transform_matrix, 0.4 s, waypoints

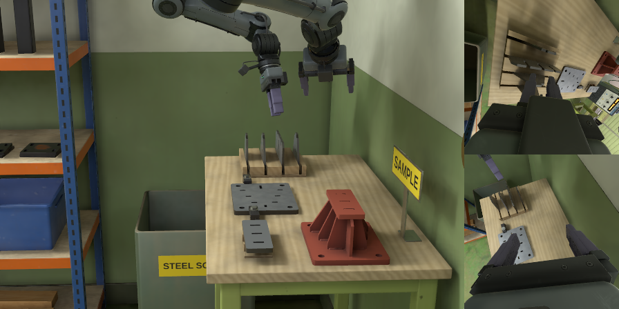R 467 -79 312, 23 64 -74, 97 -23 10, 94. L 392 304 168, 14 -43 -89, 14 -88 44, 25. Base. Camera 171 -1547 594, 4 96 -29, 100 -5 0
right matrix: 0.106 0.968 0.226 0.467 0.735 -0.229 0.638 -0.079 0.670 0.098 -0.736 0.312; gripper: 0.094
left matrix: 0.980 0.143 0.141 0.392 0.190 -0.885 -0.425 0.304 0.064 0.443 -0.894 0.168; gripper: 0.025
base: 0.000 0.000 0.000

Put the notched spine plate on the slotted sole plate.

right matrix: 0.105 0.969 0.225 0.467 0.735 -0.229 0.639 -0.079 0.670 0.098 -0.736 0.312
left matrix: 0.682 0.727 0.076 0.394 0.692 -0.608 -0.390 0.283 -0.237 0.318 -0.918 0.152
